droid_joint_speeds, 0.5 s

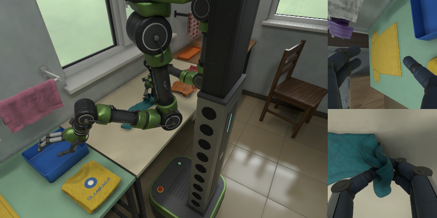R joints 5 -9 103 49 -91 95, 413 -142 188, 2 16 -99, -12 -98 -16, 0, tips 0 -7 141, 12 9 144, -12 9 145. L joints 58 -15 134 10 -96 2, 333 561 388, 57 69 -44, -14 -45 -88, 70, tips 0 44 146, 12 -44 147, -12 -43 147. Torso joints 658. Base. Camera -326 715 979, 46 -64 -62, -82 -57 -3

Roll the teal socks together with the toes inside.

[-0.40, 0.05, 0.06, -0.54, 0.07, 0.38, 1.00, 0.000, 0.000, 0.000, 0.000, 0.000, 0.000, 0.000, 0.000, 0.000, 0.00, 0.00, 0.00, 0.00, 0.00, 0.00, 0.44, 0.000, 0.000, 0.000, 0.000, 0.000, 0.000, 0.000, 0.000, 0.000, 0.000, 0.000, 0.000, 0.000]
